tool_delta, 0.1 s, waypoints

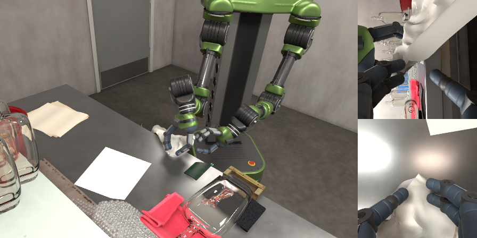R 26 623 747, -33 89 -30, -84 -14 52, 24, tips 0 -21 146, 12 20 147, -12 20 147. L 126 628 788, -89 4 -46, 8 99 -8, 34, tips 0 26 146, 12 -25 147, -12 -25 146. Camera 1403, 4 55 84, 100 -7 0

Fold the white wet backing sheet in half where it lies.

R497501505499499501499t500501500i500500500m500499501 L501500500500500500499t500499500i500500500m500500500
